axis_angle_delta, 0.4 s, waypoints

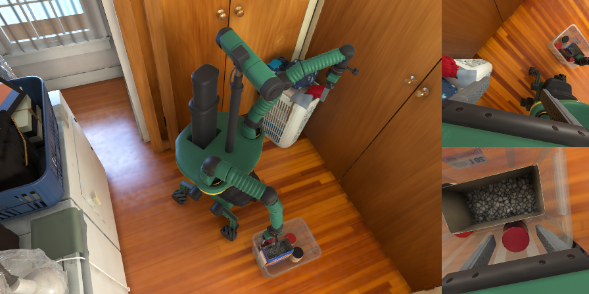R 484 -134 234, 1 0 -100, -54 -84 -1, 88. L 339 450 1007, 0 0 -100, 0 -100 0, 110. Base. Camera 483 -815 2078, -30 48 -82, 81 58 5

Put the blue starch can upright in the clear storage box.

right position: 0.0 0.0 8.6; rotation: -0.51 0.86 -0.06 0.9
left position: 0.1 0.0 -0.1; rotation: 0.30 -0.95 -0.08 0.1
base: 0.0 0.0 0.1
